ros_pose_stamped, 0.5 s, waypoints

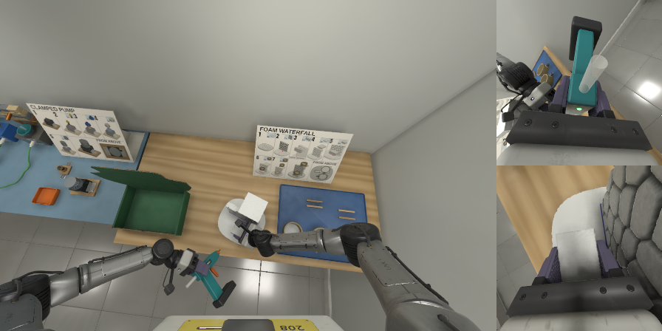R 251 33 66, 30 57 -76, 89 -46 0, 54. L 100 171 168, -41 -82 -39, -37 54 -75, 32. Base. Head 0 69. Camera 216 0 982, 36 0 -93, 0 -100 0
right_pose: {position: {x: 0.2508, y: 0.0330, z: 0.0655}, orientation: {x: -0.802, y: -0.489, z: -0.293, w: 0.178}}
right_gripper: {position: 0.0543}
left_pose: {position: {x: 0.1005, y: 0.1715, z: 0.1685}, orientation: {x: 0.064, y: -0.832, z: 0.473, w: 0.283}}
left_gripper: {position: 0.0318}
base: {forward: 0.0000, left: 0.0000, turn_left: 0.000}
head: {pan: -0.001, tilt: 1.201}

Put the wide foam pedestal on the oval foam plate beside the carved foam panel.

right_pose: {position: {x: 0.2503, y: 0.0321, z: 0.0479}, orientation: {x: -0.800, y: -0.493, z: -0.293, w: 0.178}}
right_gripper: {position: 0.0507}
left_pose: {position: {x: 0.1006, y: 0.1718, z: 0.1690}, orientation: {x: 0.064, y: -0.830, z: 0.475, w: 0.286}}
left_gripper: {position: 0.0003}
base: {forward: -0.0001, left: 0.0000, turn_left: 0.000}
